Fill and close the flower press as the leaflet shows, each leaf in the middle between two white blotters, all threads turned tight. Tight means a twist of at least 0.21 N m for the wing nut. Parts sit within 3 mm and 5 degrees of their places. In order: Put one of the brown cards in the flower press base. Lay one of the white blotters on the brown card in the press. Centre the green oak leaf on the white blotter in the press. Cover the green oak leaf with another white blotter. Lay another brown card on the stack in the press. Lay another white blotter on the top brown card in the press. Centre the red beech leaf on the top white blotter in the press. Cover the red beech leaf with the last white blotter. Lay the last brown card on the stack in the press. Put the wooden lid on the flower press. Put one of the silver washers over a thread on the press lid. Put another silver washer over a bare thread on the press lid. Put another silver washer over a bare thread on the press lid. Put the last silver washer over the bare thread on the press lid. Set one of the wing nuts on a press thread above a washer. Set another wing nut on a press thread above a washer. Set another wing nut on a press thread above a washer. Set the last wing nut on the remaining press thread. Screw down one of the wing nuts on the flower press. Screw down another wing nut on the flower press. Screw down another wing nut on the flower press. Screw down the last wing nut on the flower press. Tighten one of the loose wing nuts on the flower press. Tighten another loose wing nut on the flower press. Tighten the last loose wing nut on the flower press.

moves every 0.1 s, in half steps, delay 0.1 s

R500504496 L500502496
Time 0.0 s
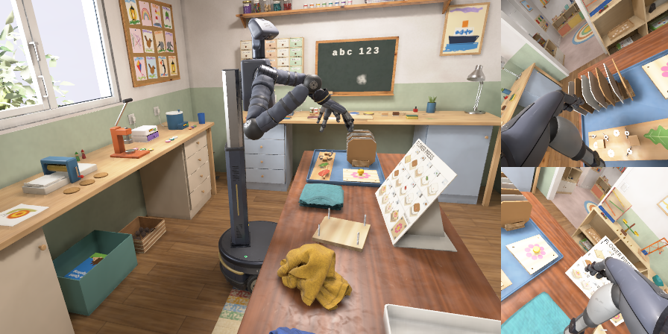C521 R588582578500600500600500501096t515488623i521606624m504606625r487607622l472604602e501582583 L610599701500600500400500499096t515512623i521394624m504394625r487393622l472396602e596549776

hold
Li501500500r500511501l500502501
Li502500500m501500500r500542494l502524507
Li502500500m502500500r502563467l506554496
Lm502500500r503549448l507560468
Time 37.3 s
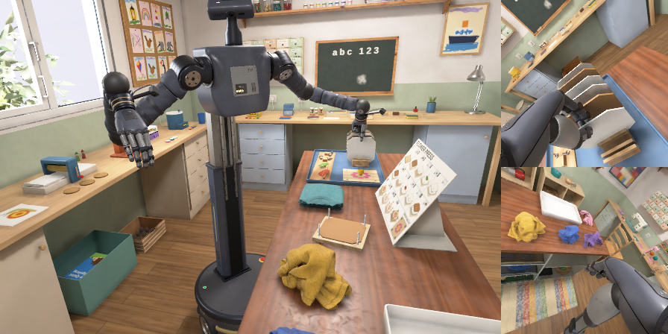C521 R422567459500600500556500417096t515488623i521606624m504606625r487607622l472604602e378567534 L652621676500600500474500403000t515460624i523447625m506447625r490460563l479460556e572554682

L500472500l501499498
L502460498r500500497l500500498e499480512
L502454498
L502448500i498507497r500499497l500500498
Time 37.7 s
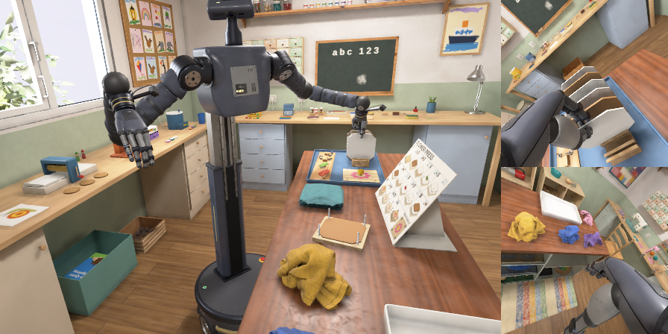C521 R422567459500600500556500417096t515488623i521606624m504606625r487607622l472604602e378567534 L652615676500600500474500403000t515460623i523448625m506448625r490460560l479459554e572552683

L502448500
L502458500
L500472500r500499498l500499499
L500486500
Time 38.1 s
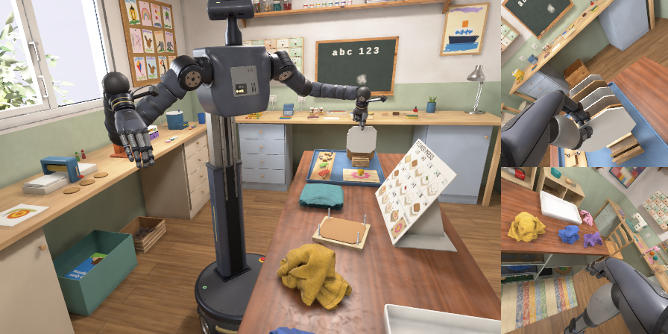C521 R421567459500600500556500417096t515488623i521606624m504606625r487607622l472604602e378567534 L652604676500600500474500403000t515460623i523448625m506448625r490459558l479459552e571549685

hold
Lt501486495r499498499
hold
L500504496
L492506477496502502500e502496500
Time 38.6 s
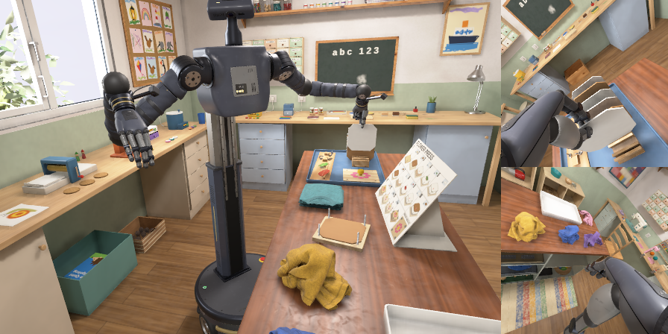C521 R422567459500600500556500417096t515488623i521606624m504606625r487607622l472604602e378567534 L652602676500600500474500403000t515460623i523448625m506448625r490457556l478458551e571549685

L482508454490502503500
L473510429485504505500
L467512410483504506500
L461514402483504508500e507516489
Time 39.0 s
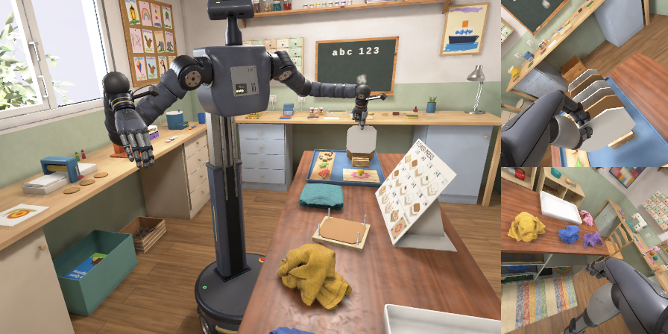C521 R422567459500600500556500417096t515488623i521606624m504606625r487607622l472604602e378567534 L648603667499600494472494404000t515460624i523448625m506448625r489457556l478458551e571550684

L462514400481504508500e509516487
L462514400481504508500e510518483
L461516402479504508500e510520481
L461516402479504508500e518506484
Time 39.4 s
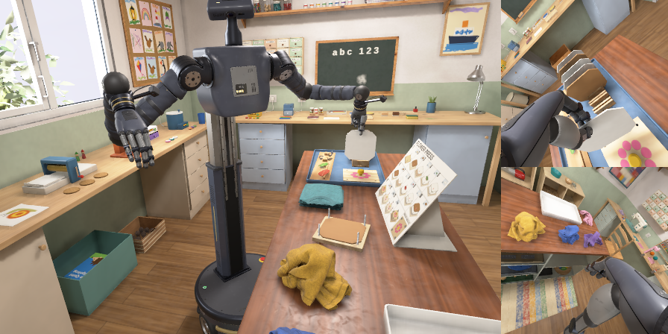C521 R422567459500600500556500417096t515488623i521606624m504606625r487607622l472604602e378567534 L639606645493598481470480407000t515460624i523448625m506448625r489457556l478458551e573555681

L462516400481504508500e525496486
L462514400481504508500e533484487
L462514400481504508500e536484483
L461514402479504508500e532496477
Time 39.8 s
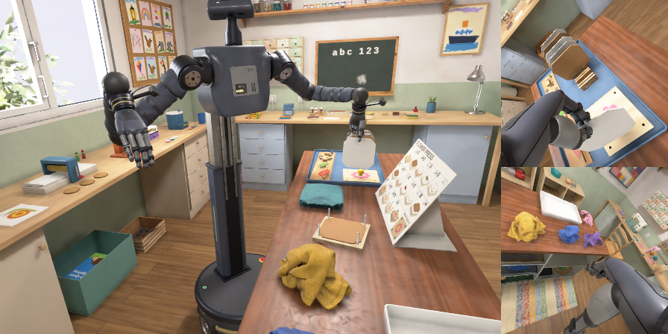C521 R421568459500600500556500417096t515488623i521606624m504606625r487607622l472604602e378567534 L630608623487594468469466411000t515460624i523448625m506448625r489457556l478458551e578554678

L462514400479504508500
L462516400479504508500
L462514400479504508500
L461516402481504508500
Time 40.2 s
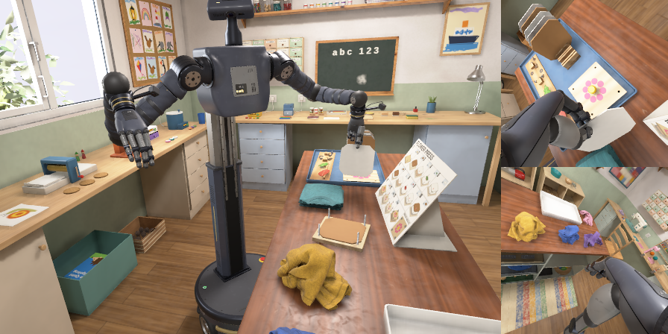C521 R422567459500600500556500417096t515488623i521606624m504606625r487607622l472604602e378568534 L621611601481588456469452418000t515460624i523448625m506448625r489457556l478458551e584556672

L462516400481504508500
L464516400479504508500
L464516400479504508500
L462516400481504508500
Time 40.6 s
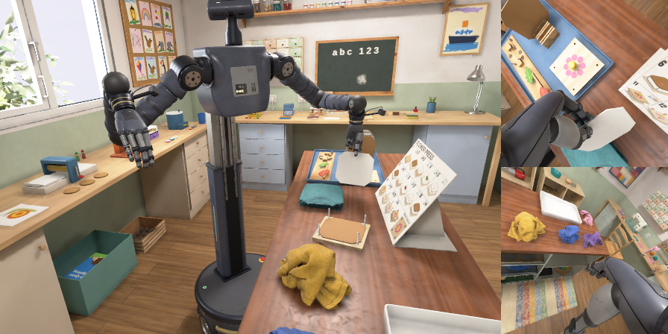C521 R422567459500600500556500417096t515488623i521606624m504606625r487607622l472604602e378567534 L613613579475580445470440426000t515460624i523448625m506448625r489457556l478458551e587564661

L460516400481504508500
L462516400479504506500
L462516400479504506500
L461516402481504506500
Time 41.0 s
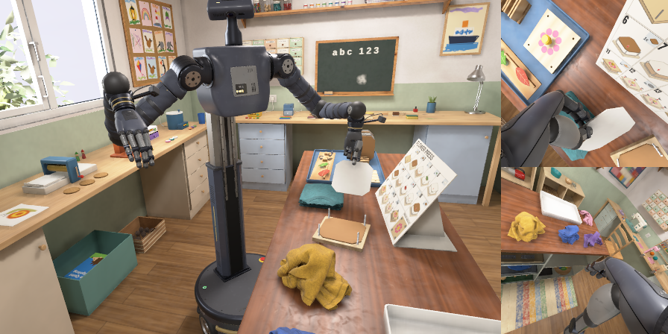C521 R422567459500600500556500417096t515488623i521606624m504606625r487607622l472604602e378567534 L604616557469570436471429436000t515460624i523448625m506448625r489457556l478458551e586575647

L461516402481504508500e475542427
L461516402481504508500
L461516402481504506500
L465522410483502504500
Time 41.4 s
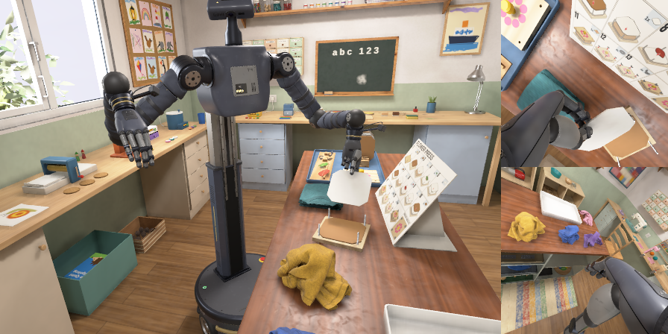C521 R422567459500600500556500417096t515488623i521606624m504606625r487607622l472604602e378567534 L595618536463559428473419448000t515460624i523448625m506448625r489457556l478458551e581584632

L467528422487502505500
L472534437492502503500
L479538450494500501500
L483536464
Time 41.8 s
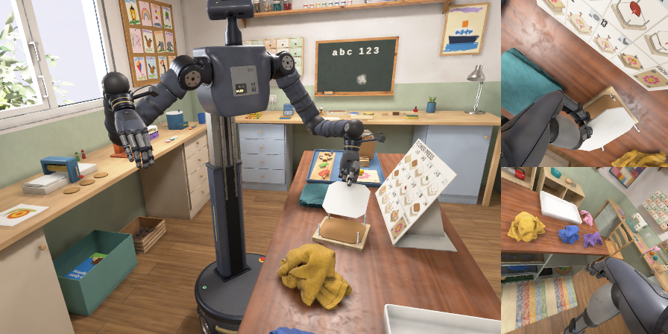C521 R421568459500600500556500417096t515488623i521606624m504606625r487607622l472604602e378567534 L587623518460550424475414456000t515460624i523448625m506448625r489457556l478458551e576588619

L488530477
L495518489500500500500
L498508496
hold
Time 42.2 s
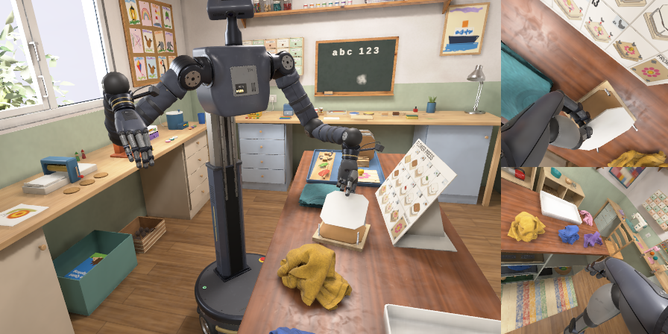C521 R421568459500600500556500417096t515488623i521606624m504606625r487607622l472604602e378567534 L584629512460549423476413457000t515460624i523448625m506448625r489457556l478458551e573590615

hold
hold
hold
L500520496494500503500
L499540492489502505500
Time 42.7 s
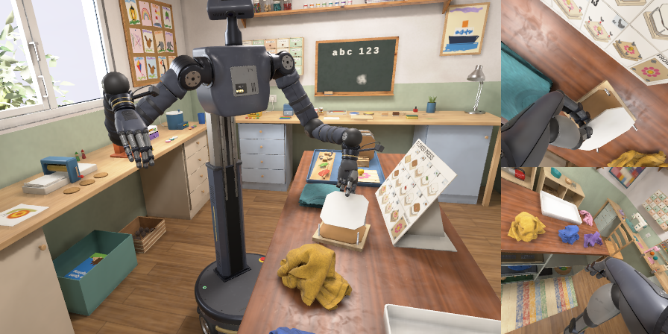C521 R421567459500600500556500417096t515488623i521606624m504606625r487607622l472604602e378567534 L584629512460549423476413458000t515460624i523448625m506448625r489457556l478458551e573590615

L495552489489502505500
L495550489491500505500
L497544492491500505500
L500538496491500505500
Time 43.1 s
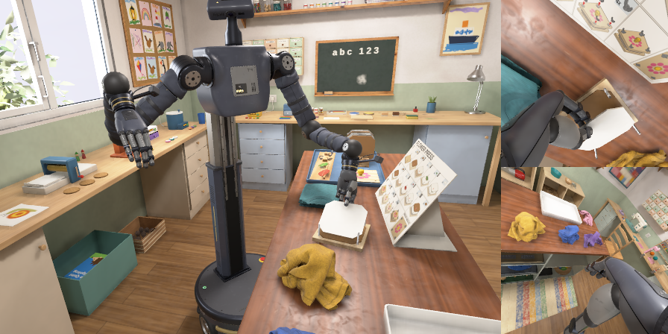C521 R422567459500600500556500417096t515488623i521606624m504606625r487607622l472604602e378567534 L583639510457541420479409464000t515460624i523448625m506448625r489457556l478458551e570592614

L500534500489500507500
L502532504485500507500
L503530506483500508500
L505528507485498509500i499506498
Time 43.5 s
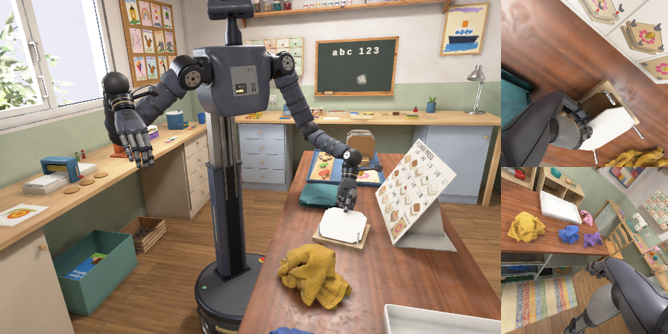C521 R421567459500600500556500417096t515488623i521606624m504606625r487607622l472604602e378567534 L583645510455532417483405473000t515460624i523448625m506448625r489457556l478458551e567593615

L506516505491498505500e501500508
L502508502t500489496i499505498m500505497
L502502500t500496499i499502499m500502499
L500500500t500501500i500499500m500499500
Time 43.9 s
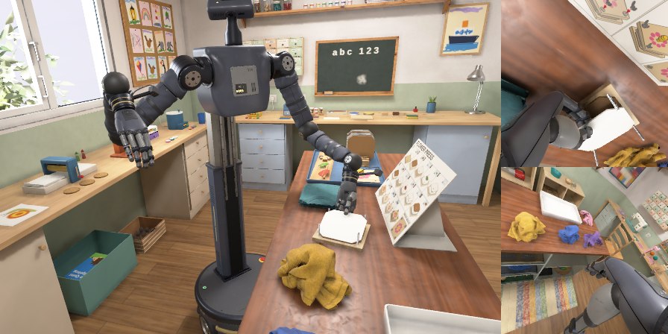C521 R422567459500600500556500417096t515488623i521606624m504606625r487607622l472604602e378567534 L584647510454526415487403478000t515461624i523447625m507447625r489457556l478458551e567593616

L500498500t500502500i500498500m500498500
L504500504t500503500i500497500m500497500
L512498519t500504500i500496500m500496500
L521494534502500498500t500502500
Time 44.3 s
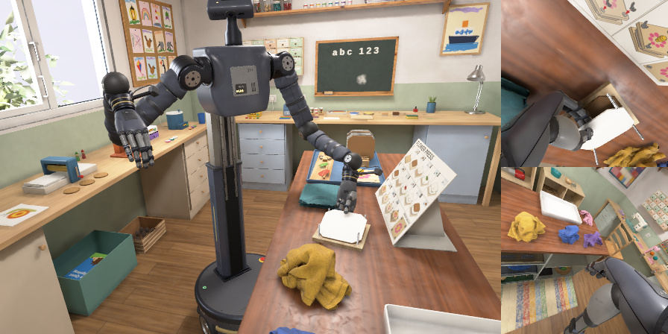C521 R421568459500600500556500417096t515488623i521606624m504606625r487607622l472604602e378567534 L584646512455526415487403478006t515464624i523444625m507444625r489457556l478458551e567593618

L517498530511500495500
L510504517521502490500i500499500r500500501
L502510502527502487500i500498500m500498500r500502504l500501502
L501512494532500485500t500501500r500501503l501502505
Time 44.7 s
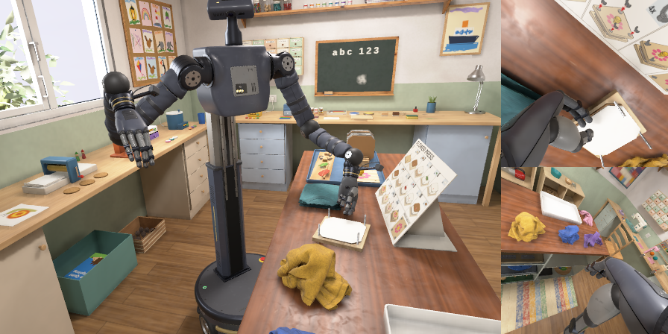C521 R422567459500600500556500417096t515488623i521606624m504606625r487607622l472604602e378567534 L587647516456537418481407468008t515465624i523442625m507442625r490457556l478458551e569592620

L499512492529500487500m500498500r500502506l500501504
L499510494525500488500r500500504
L495508491515500491500r500499503l500500502
L493506487506500497500r500500502
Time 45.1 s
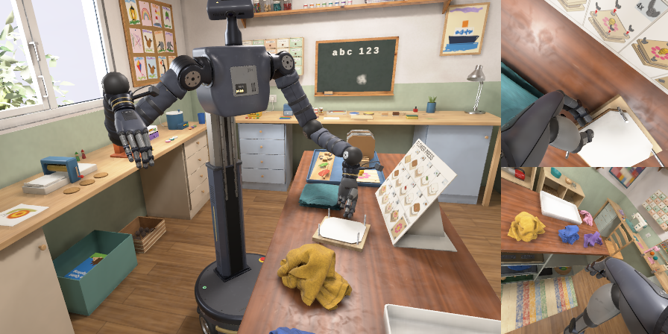C521 R421568459500600500556500417096t515488623i521606624m504606625r487607622l472604602e378567534 L586649515460556427473417451011t515466624i523440625m507440625r490459563l478460556e571591613

L497506490r500500502l501500502
L500502496t500501501
L505492507r500501501l500500501
L509478515r500501501l500501501
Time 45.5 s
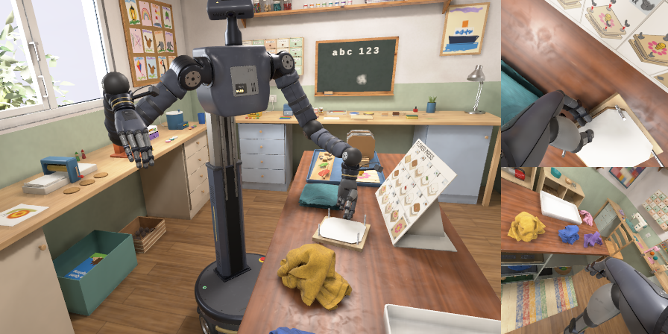C521 R421568459500600500556500417096t515488623i521606624m504606625r487607622l472604602e378567534 L586649514461557428473418450012t515467624i523440625m507440625r490458565l478460558e571591610

L510460519
L510446517
L509440513r500500501l501500501
L507446511e523488516
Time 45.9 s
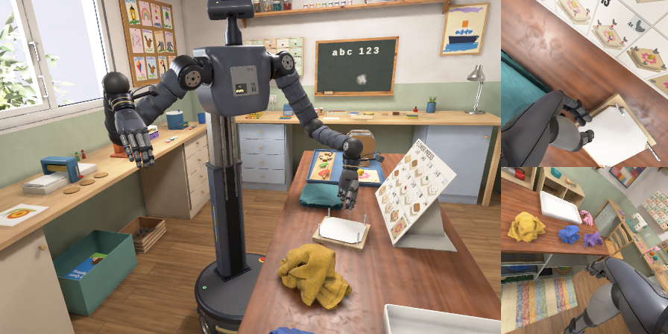C521 R422567459500600500556500417096t515488623i521606624m504606625r487607622l472604602e378567534 L587639517461557428472418450012t515467625i523440625m507440625r490459565l478461559e573590615

L505460509
L505474507
L504488502
hold
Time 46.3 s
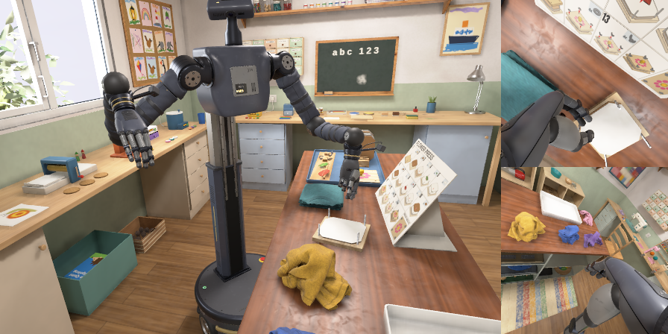C521 R421567459500600500556500417096t515488623i521606624m504606625r487607622l472604602e378567534 L588631519461557428473418450012t515467625i523440625m507440625r490459566l479461560e576588617

hold
hold
Lt500501500i500497501
Lt500511502i500486503m499506496
Lt500526502i497471502m499518476
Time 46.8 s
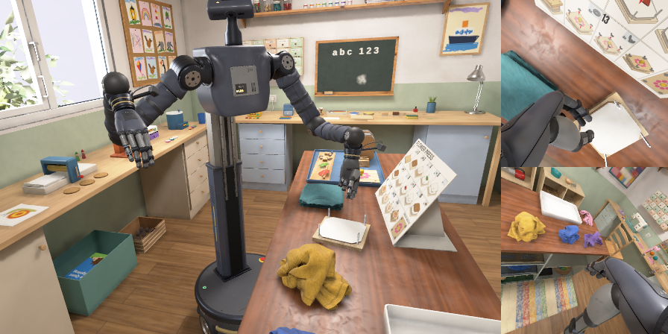C521 R421567459500600500556500417096t515488623i521606624m504606625r487607622l472604602e378567534 L588631519461557428473418450014t515468625i523438626m506440625r490459566l479461560e576588617

Lt501536499i494463498m499515461
Lt500534496i494470495m501506461
Lt500521496i494484496m501500477
Li497494498m501501491
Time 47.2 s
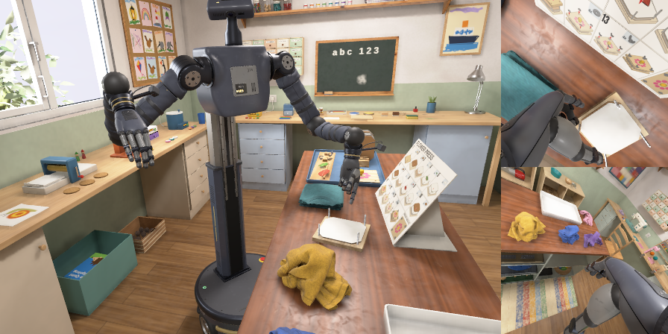C521 R421567459500600500556500417096t515488623i521606624m504606625r487607622l472604602e378567534 L588631519461557428473418450065t515507624i517398625m506456581r490459566l479461560e576588617

Lm500500496
hold
L502502500500502498500t500491501i500503501
L506504505499510494500t500484501i500511501m500500499
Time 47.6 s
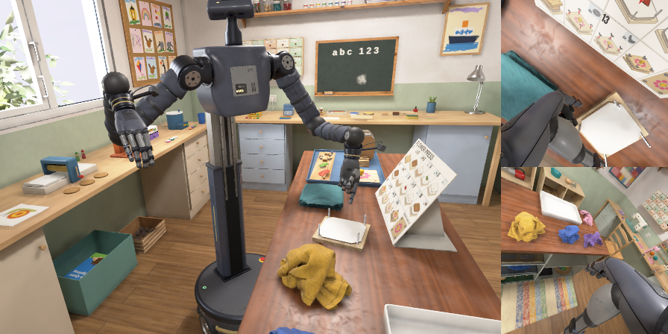C521 R421567459500600500556500417096t515488623i521606624m504606625r487607622l472604602e378567534 L588631519460558428472418450068t515510623i515397625m506456575r490459566l479461560e576588617

L511506511497522488500t500484497i500512501
L513508515496528483500t500487490i500510496
L515508515494532479500t500495493i500509489
L514508517496532480500t500498495i500505492
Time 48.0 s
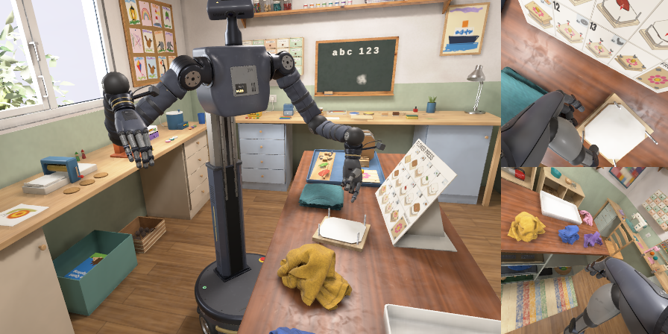C521 R421567459500600500556500417096t515488623i521606624m504606625r487607622l472604602e378567534 L590632521455560434457421457042t515491618i515412623m506456574r490459566l479461560e579587619

L512508517496532480500t500498496i500503492
L515508515496532480500t500494496i500502501r500500499l500500499
L515508515496534480500t500499498i500501498r500501500l500500499
L513508515494532481500l501500500
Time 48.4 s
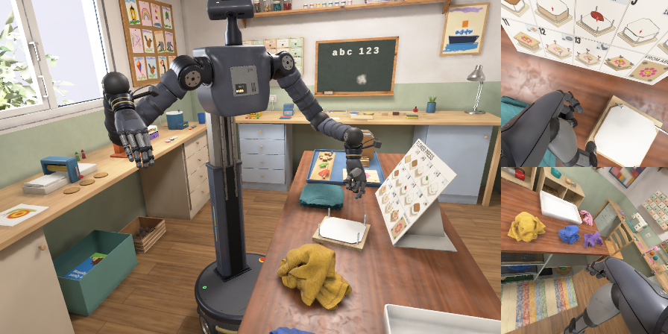C521 R421567459500600500556500417096t515488623i521606624m504606625r487607622l472604602e378567534 L593633525450566443436428473035t515487613i515417616m506456574r490459566l479461559e582584624

L512508517494532481500t500502500l500500501
L512508517496532480500
L515508515496532480500
L515508515496532480500
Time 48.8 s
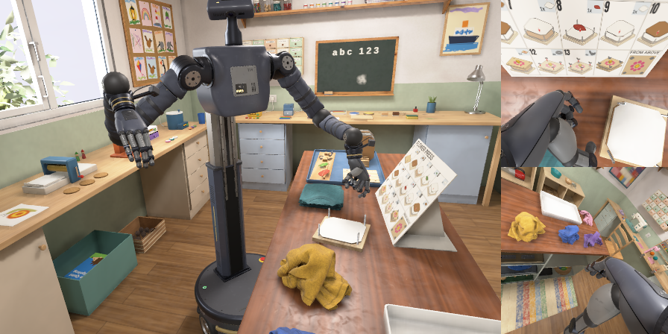C521 R421567459500600500556500417096t515488623i521606624m504606625r487607622l472604602e378567534 L595635529448571454422438493037t515489613i515417614m506456574r490460566l478461560e585581629

L513508515496532480500
L513508515496532480500
L512508517494532481500
L512508517494532481500
